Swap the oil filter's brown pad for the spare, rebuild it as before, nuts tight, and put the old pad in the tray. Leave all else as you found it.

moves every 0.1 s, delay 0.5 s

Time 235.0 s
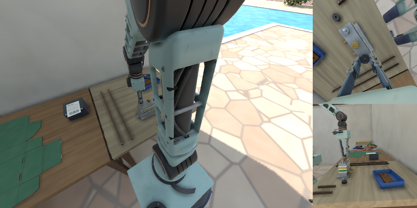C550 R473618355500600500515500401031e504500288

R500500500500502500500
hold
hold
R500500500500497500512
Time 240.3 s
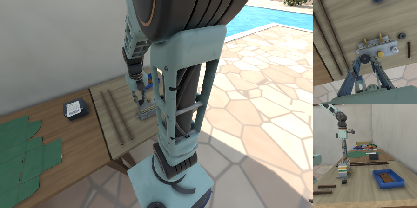C550 R473618355500600501589499545032e504500289

R501500500500559500500
R501500500500559500500
R501500500499558500500
R501500500499558500500
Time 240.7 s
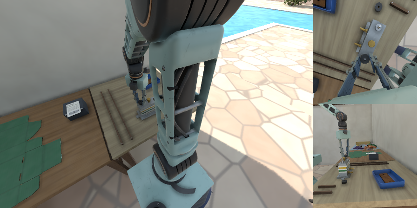C550 R473618355500600500595500468032e504500288

R501500500499558500500
R501500500499554500500
R501500500499534500500
R501500500499512500500
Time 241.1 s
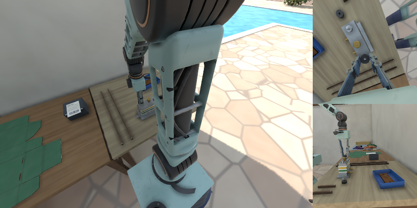C550 R473618355500600500536500407032e503500288

hold
hold
R501500500499496500511
R501500500499490500500
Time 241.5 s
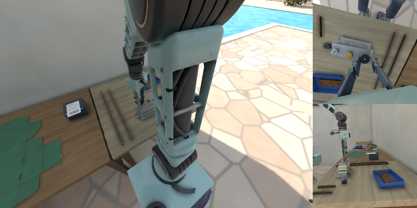C550 R473618355500600501443501418032e503500288

R501500500500471500500
R499500500500452500500
R499500500500443500500
R500500500500441500500
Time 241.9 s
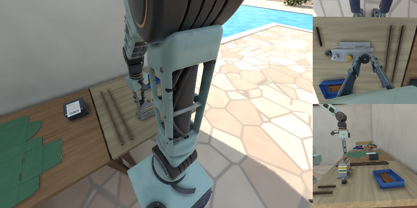C550 R473618355500600501434500425032e503500288

R500500500500442501500
R500500500500441501500
R500500500500442500500
R500500500500442500500
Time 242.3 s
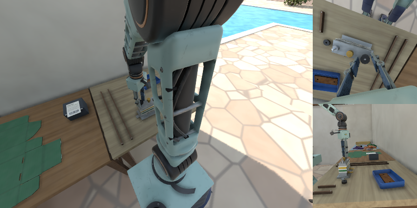C550 R474618355500600500470500405043e503500288

R500500500500442500500
R500500500501442500500
R500500500501442501500
R500500500500441500500
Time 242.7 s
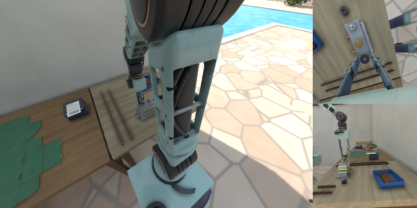C550 R473618355500600500556500417043e503500288

R500500500500442500500
R500500500500442500500
R500500500500442500500
R500500500500442500500
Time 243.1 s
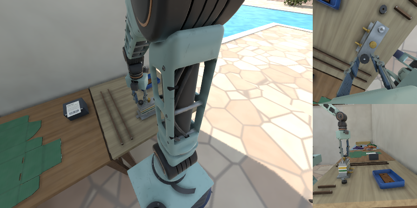C550 R473618355500600500600500490043e504500288

R500500500501442500500
R500500500501442501500
R500500500500442500500
R500500500500442500500
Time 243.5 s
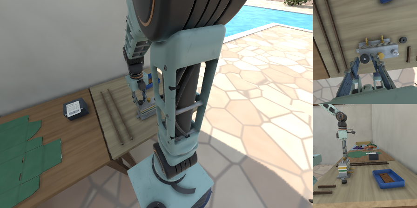C550 R474618355500600500570500571043e504500289

R499500500500442500500
R500500500500441500500
R500500500500442500500
R500500500500446501500
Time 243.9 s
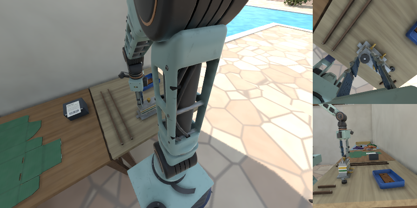C550 R473618355500600500489500599043e505500289

R500500500500467501500
R500500500501489500500
hold
R500500500500500500500
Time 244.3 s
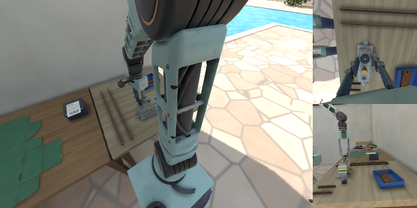C550 R473618355500600500422500563043e505500289

hold
hold
R500500500500503500481
R500500500500509500500
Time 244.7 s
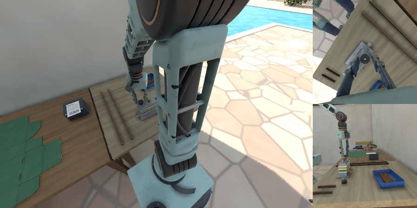C550 R473619355500600500400500505043e505500289

R500500500500529500500
R500500500500548500500
R501500500500556500500
R501500500499559500500
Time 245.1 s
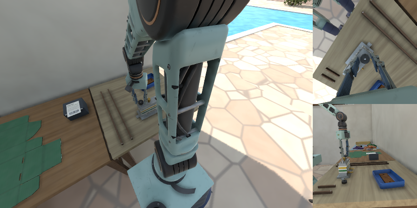C550 R473619355500600500400500505043e505500289

R501500500499559500500
R501500500499558499500
R501500500499558499500
R501500500499559499500
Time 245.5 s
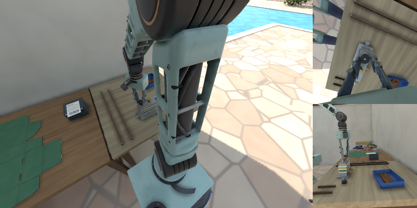C550 R473619355500600500410500544033e505500289

R501500500499559500500
R501500500499559500500
R501500500499559500500
R501500500498559500500
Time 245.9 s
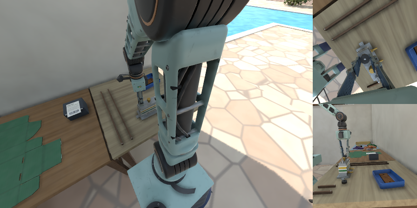C550 R473619355499600500478499597033e505500289

R501500500498558500500
R501500500499559500500
R501500500500558500500
R501500500500558500500
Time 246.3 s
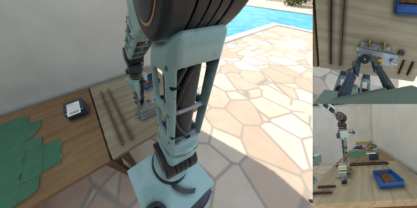C550 R473619355500600501552499585033e504500288

R501500500500557500500
R501500500500559500500
R501500500500558500500
R501500500500558500500
